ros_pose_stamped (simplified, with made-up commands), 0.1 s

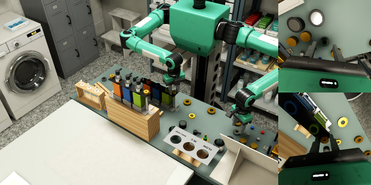R 532 144 133, -1 1 -100, -85 52 1, 31. L 498 521 48, 1 0 -100, -50 -87 0, 52. Base. Camera 1535 810 1162, -56 -52 -65, -64 77 -7
right_pose: {position: {x: 0.5316, y: 0.1444, z: 0.1331}, orientation: {x: 0.488, y: -0.873, z: -0.006, w: 0.001}}
right_gripper: {position: 0.0313}
left_pose: {position: {x: 0.4982, y: 0.5214, z: 0.0483}, orientation: {x: -0.966, y: 0.259, z: -0.003, w: 0.001}}
left_gripper: {position: 0.0522}
base: {forward: 0.0000, left: 0.0000, turn_left: 0.000}

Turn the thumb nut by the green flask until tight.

right_pose: {position: {x: 0.5317, y: 0.1444, z: 0.1332}, orientation: {x: 0.510, y: -0.860, z: -0.006, w: 0.003}}
left_pose: {position: {x: 0.4983, y: 0.5215, z: 0.0482}, orientation: {x: -0.966, y: 0.259, z: -0.003, w: 0.001}}
